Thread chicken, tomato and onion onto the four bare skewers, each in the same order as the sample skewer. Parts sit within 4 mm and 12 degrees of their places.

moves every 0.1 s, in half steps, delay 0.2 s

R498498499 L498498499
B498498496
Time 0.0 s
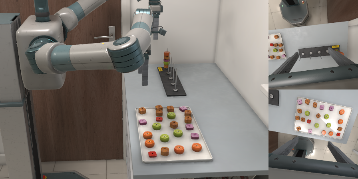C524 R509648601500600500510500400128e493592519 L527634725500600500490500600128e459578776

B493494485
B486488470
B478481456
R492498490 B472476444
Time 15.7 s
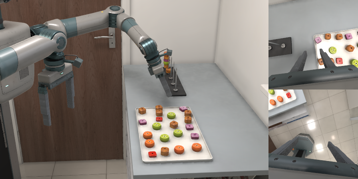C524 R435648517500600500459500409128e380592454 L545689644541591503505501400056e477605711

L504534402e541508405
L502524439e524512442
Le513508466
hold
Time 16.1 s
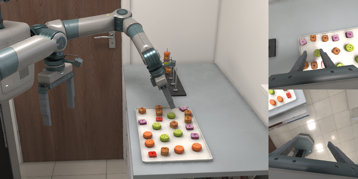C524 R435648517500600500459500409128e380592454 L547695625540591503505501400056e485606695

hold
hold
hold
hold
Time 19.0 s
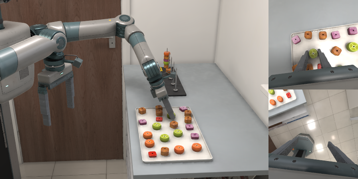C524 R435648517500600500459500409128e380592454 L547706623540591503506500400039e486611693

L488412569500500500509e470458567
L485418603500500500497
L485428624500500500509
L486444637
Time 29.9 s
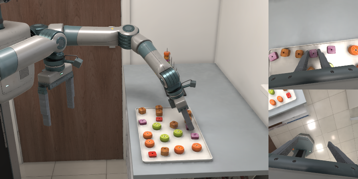C524 R435648517500600500459500409128e379592454 L565706597540592504509500400038e492616661

L499498502500500500497
hold
hold
hold
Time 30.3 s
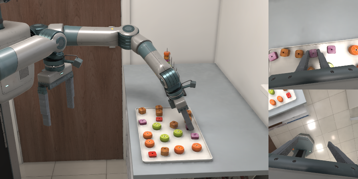C524 R435648517500600500459500409128e379592454 L565706597540592504509500400034e492617661

Re504504501 L496472502e499482497
L494444508
L490414534
L481402564
L475404596
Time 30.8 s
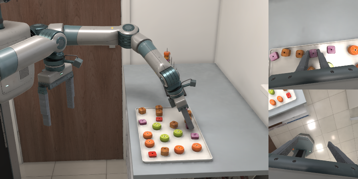C524 R435648517500600500459500409128e380592454 L565701597540592504509500400033e492612663

L472414618
L474426631500500500500
L474436638e464464627
L476442642
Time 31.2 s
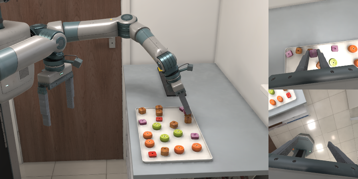C524 R435648517500600500459500409128e380592454 L562687611541591504509500400033e489604682

L476448645
L477452648
L481456648500502500500
L483460649
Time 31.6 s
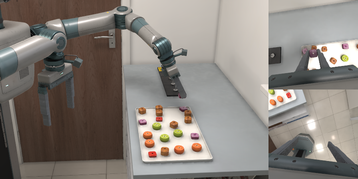C524 R435648517500600500459500409128e380592454 L558678633541591503508500400033e481600702

L485462650
L485464650e436508597
L486466649e432506592
L488468650
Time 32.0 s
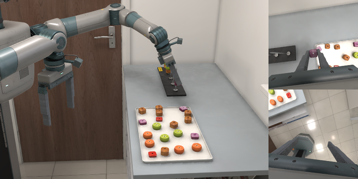C524 R435648517500600500459500409128e380592454 L556672657541591503507500400033e471601721

L489472651
L491474652502500501500
L494476651
L495476653
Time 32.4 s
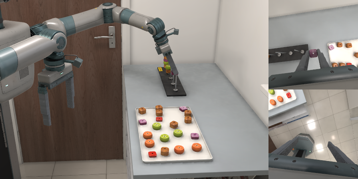C524 R435648517500600500459500409128e380592454 L554668680541591503507500400033e459604734

L496478651500502500500
L497480654
L497484654
L500486653
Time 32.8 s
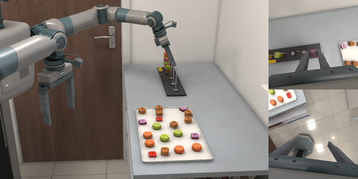C524 R435648517500600500459500409128e380592454 L554665704541591502506500400033e450608743

L500488653
L502492653
L502496653
L504500654
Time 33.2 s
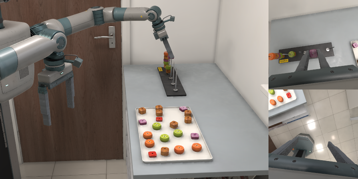C524 R435648518500600500459500409128e380592454 L554663725540591502506499400033e445610747

L505504649
L503508629503500499500
L502510602e512492489
L501508563e514490490
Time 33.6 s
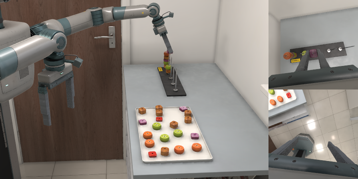C524 R435648517500600500459500409128e380592454 L555664751540592501506499400033e443611748

hold
hold
hold
hold
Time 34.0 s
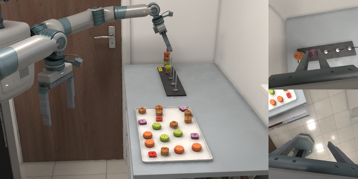C524 R435648517500600500459500409128e379592454 L556665762540592502506500400033e444610747

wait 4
L497496498
hold
hold
L497502498
L497510498
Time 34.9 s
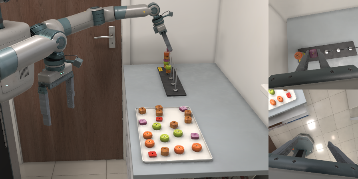C524 R435648517500600500459500409128e380592454 L556665762540591503506500400033e444610747

L497522498
L497534498
L497556498
L497576498
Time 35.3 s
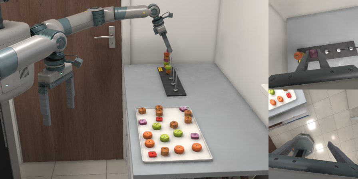C524 R435648517500600500459500409128e380592454 L556668762540591503506500400033e444611748

L497590498
L497594498
L497580498
L497560498498500499514
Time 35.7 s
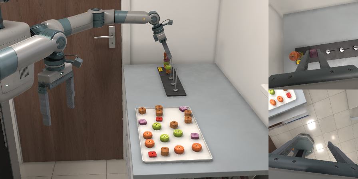C524 R435648517500600500459500409128e380592454 L556679762540592503506500400033e444613748

hold
L496514499
hold
hold
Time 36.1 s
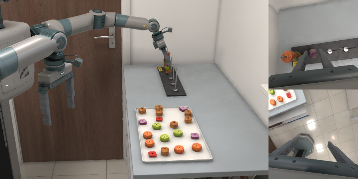C524 R435648517500600500459500409128e380592454 L556689762540591502506500400047e445615747

hold
L491470499
L483442496
L471404490
L463382480
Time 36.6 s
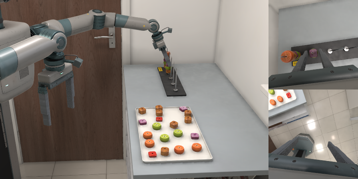C524 R435648517500600500459500409128e380592454 L555688762541591502506500400047e443615748

L458374458500502500500
L463380433
L471402402502504501500
L481428380502506501500
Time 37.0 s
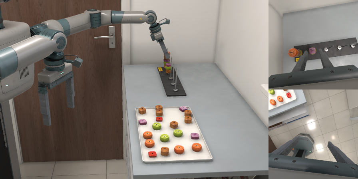C524 R435648518500600500459500409128e379592454 L550671758541591502505500400047e437615752

L490456362
L497476352500508500500
L502494348499508502500
Re502498501 L505504347499508502500e542476473
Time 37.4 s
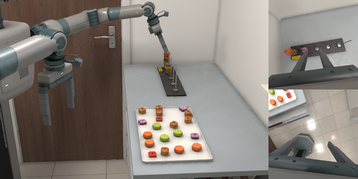C524 R435648517500600500459500409128e380592454 L548660740541591502503501400047e438613751

L509512348499510502500e548472467
L511518349498510499500e554468461
L512522350498510499500e556472458
L514528351498508499500
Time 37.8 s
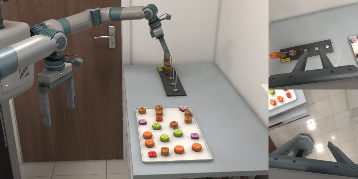C524 R435648517500600500459500409128e380592454 L549661716540591500499501400047e444610747

L516530352498508499500
L518536353500510500500
L519538355500510500500
L521542356500510500500
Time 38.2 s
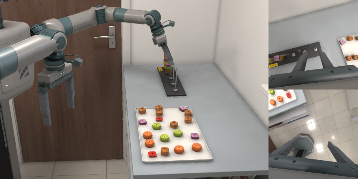C524 R435648517500600500459500409128e380592454 L552665696541591498495500400047e451607742

L523544357498508499500e577486416
L524546358498508499500e577488409
L526548359498508499500
L526552362500510500500
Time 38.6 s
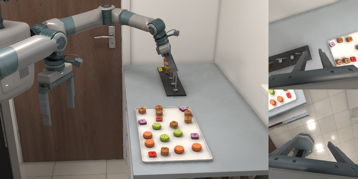C524 R435648517500600500459500409128e380592454 L556673671541591496489501401047e466604728

L528556363
L530560367500508500500
L532564368498508499500
L530568374498508499500
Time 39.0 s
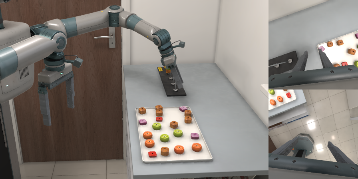C524 R435648517500600500459500409128e380592454 L561680653540591495485501401047e474604716

L523564393e545526398
L516554417
L507534449
L503516473
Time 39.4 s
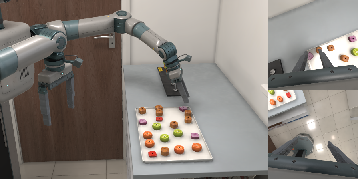C524 R435648517500600500459500409128e379592454 L566693631539592493482500402047e485609696

hold
hold
hold
hold
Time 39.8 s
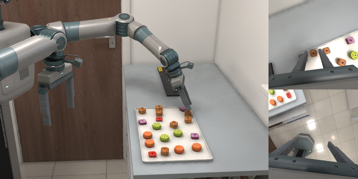C524 R435648517500600500459500409128e379592454 L567696627540591493481500402047e486610693

L497524501
L497546501500498500497
L497558501
L497548501500498500497
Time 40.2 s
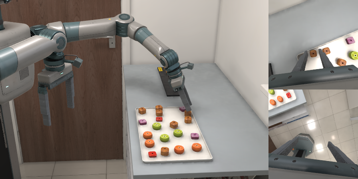C524 R435648517500600500459500409128e379592454 L567699627540591493481500402044e486611693

L497530501
L497514501498500499497
hold
L497498501501500498497
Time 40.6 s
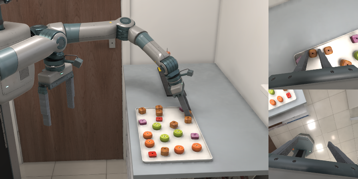C524 R435648517500600500459500409128e379592454 L567705626540592493482500402038e487614691

hold
L497498501500500500497
L499498502500500500500
L499498502500500500497
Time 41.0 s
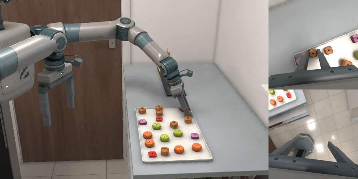C524 R435648517500600500459500409128e379592454 L567705626540591493482500402033e487614692

hold
hold
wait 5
L499474502
L500448507
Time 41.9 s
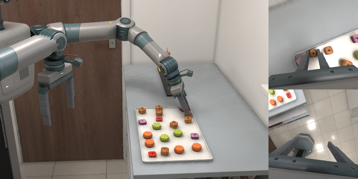C524 R435648517500600500459500409128e379592454 L567705627540591493482500402032e487615692

L506418530500498500500
L513404561
L516406592500496500500e474460557
L519416616500494500500
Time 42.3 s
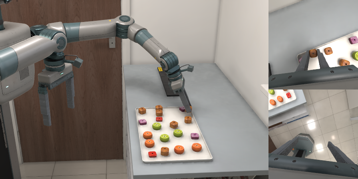C524 R435648517500600500459500409128e379592454 L568696630540591493483500401032e485611695

L516428628500494500500
L513438636500492500500
L510444638500492500500
L506446640500492500500
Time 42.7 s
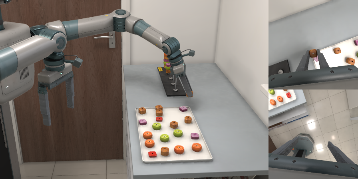C524 R435648517500600500459500409128e379592454 L571684649540591494486500401032e480606707

L502450643500492500500
L498452645500492500500e458490563
L494454644500492500500e457496562
L489456644500492500500e456496560
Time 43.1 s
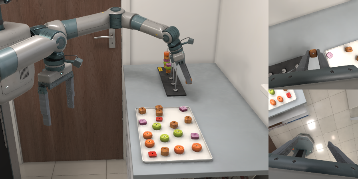C524 R435648517500600500459500409128e379592454 L572676671541591496490500401032e472605719

L486458644500492500500
L485460643500492500500
L480462643502492501500
L477464643503492499500
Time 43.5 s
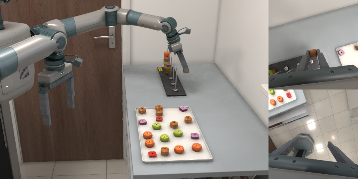C524 R435648517500600500459500409128e379592454 L571670694541591497494499400032e465605729

L475464644503492499500
L472466644501492498500
L469470645500492500500
L466474646500492500500
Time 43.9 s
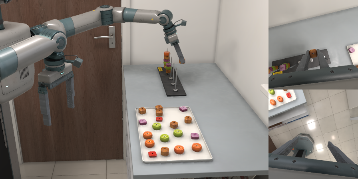C524 R435648517500600500459500409128e379592454 L568665716541591499498500400032e457607737

L465480644500492500500
L460484644500492500500
L458494644502492501500
L456500639
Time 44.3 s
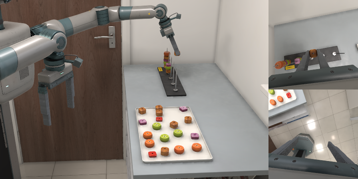C524 R435648517500600500459500409128e379592454 L563662736541591500502499400032e452609742

L462512619503494499500
L470518593
L480514556
L487508530
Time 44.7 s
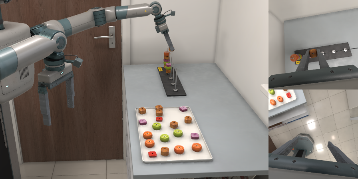C524 R435648518500600500459500409128e379592454 L557664758540591502505500400032e445611747

hold
hold
hold
hold
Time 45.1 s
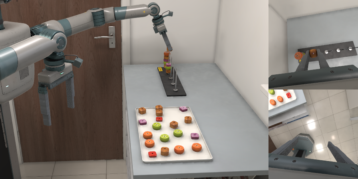C524 R435648517500600500459500409128e379592454 L556665762541591503506500400032e444612747

L497502498
L497510498
L497522498
L498532499
L498548499
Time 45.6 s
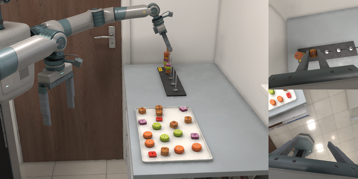C524 R435648517500600500459500409128e379592454 L556667762541591503506500400032e444613748

L498562499
L497572501
L496576499
L496566499
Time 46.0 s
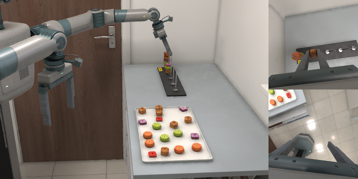C524 R435648517500600500459500409128e379592454 L556676762541591503506500400032e444614748

L496552499500500500514
L497530501
hold
hold
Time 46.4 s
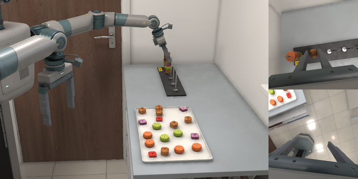C524 R435648518500600500459500409128e379592454 L556685762540591503506500400046e444616748

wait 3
L497496498
hold
hold
L497494498
hold
hold
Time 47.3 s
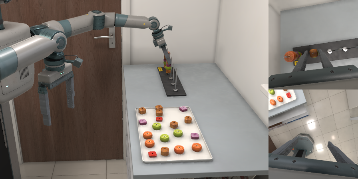C524 R435648517500600500459500409128e379592454 L556686762540591503506500400046e444616747

hold
L483474496
L470454487
L450444455
L439450419
L441468382
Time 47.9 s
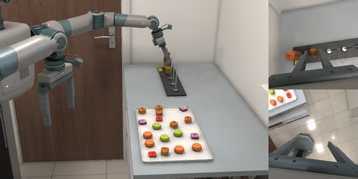C524 R435648517500600500459500409128e379592454 L554682761540591503506500400046e440616750

L448482360
L458494350
L461502345
L465504343
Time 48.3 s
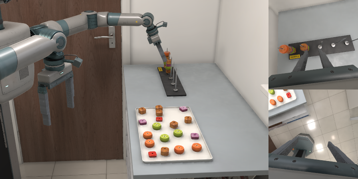C524 R435648517500600500459500409128e379592454 L545677744541591503506501400046e433617754

L468506342
L469506340
L470508342
L470508342
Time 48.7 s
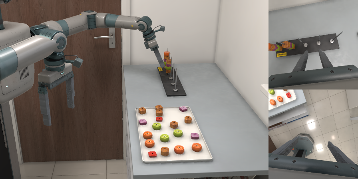C524 R435648517500600500459500409128e379592454 L541678723541591503506501400046e434617753

Re502500501 L471508344e562484460
L471508344e570480452
L471508344498502499510e574478446
L471508344e581478436
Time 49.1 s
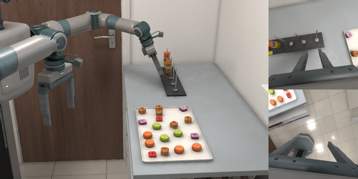C524 R435648517500600500459500409128e380592454 L537680699541591503506501400046e442616749

L471510344
L471510344
L471510344499500502500
L471510344
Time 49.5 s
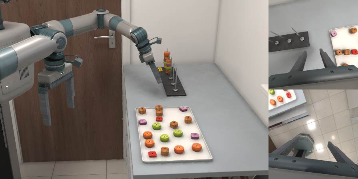C524 R435648517500600500459500409128e379592454 L533682672541591503505500400056e457612737

L472510343e591482387
L469512343
L469512343
L470512346
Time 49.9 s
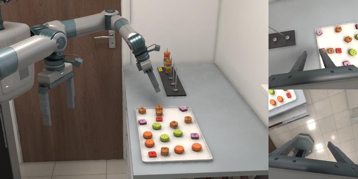C524 R435648517500600500459500409128e380592454 L530683650540591503506500400056e468610726

L471514344
L470514346e565498358
L468518345e559504349
L468518345e550504348
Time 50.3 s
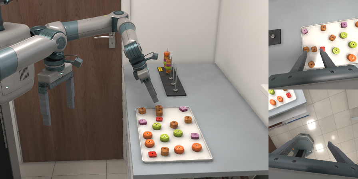C524 R435648517500600500459500409128e379592454 L525686623540591503506500400056e483609701

L467522347e541514347
L469528348e532518346
L468532352e523524352
L470534375e514526373
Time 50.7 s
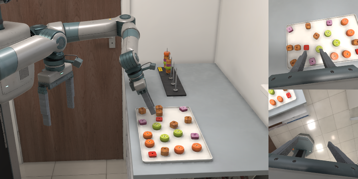C524 R435648517500600500459500409128e379592454 L521689599540592503506501400056e490610678

L476532403e507526395
L484522441
L491512470
hold
